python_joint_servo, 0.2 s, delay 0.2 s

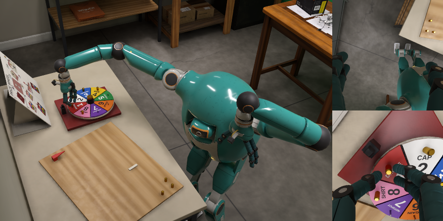R joints 58 103 -58 59 113 -83 125, 375 -695 90, -5 4 -100, -88 -47 2, 18, tips 0 -18 145, 12 17 147, -12 18 147. L joints 158 93 -93 108 -48 115 -35, 330 291 411, 0 0 -100, 0 -100 0, 126, tips 0 75 145, 12 -74 147, -12 -74 147. Torso joints 434. Base. Camera 1204 700 1426, -56 -49 -67, -67 74 3
right.servo_j([1.016, 1.792, -1.016, 1.034, 1.971, -1.444, 2.188])
right.gripper.move(0.018)
right.move_thumb(0.000, -0.018, 0.145)
right.move_index(0.012, 0.017, 0.147)
right.move_middle(-0.012, 0.018, 0.147)
left.servo_j([2.759, 1.615, -1.615, 1.883, -0.830, 2.005, -0.614])
left.gripper.move(0.126)
left.move_thumb(0.000, 0.075, 0.145)
left.move_index(0.012, -0.074, 0.147)
left.move_middle(-0.012, -0.074, 0.147)
torso.move(0.434)
base.move(0.000, 0.000, 0.000)

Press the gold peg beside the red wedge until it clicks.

right.servo_j([0.950, 1.822, -1.037, 1.046, 2.033, -1.391, 2.143])
right.move_index(0.012, 0.018, 0.147)
right.move_middle(-0.012, 0.018, 0.146)
left.servo_j([2.758, 1.613, -1.615, 1.882, -0.830, 2.005, -0.613])
